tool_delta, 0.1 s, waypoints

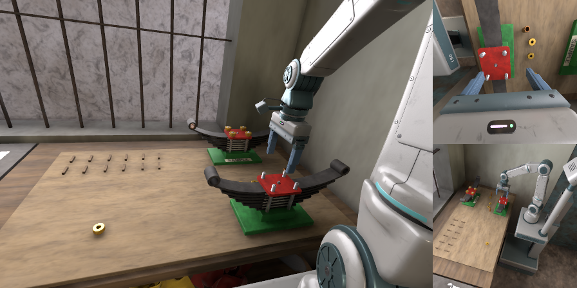R 209 270 501, 0 100 0, -27 0 96, 94. Base. Camera 462, 5 44 90, 99 -11 0

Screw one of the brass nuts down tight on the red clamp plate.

R497552497500500501500 B500500500
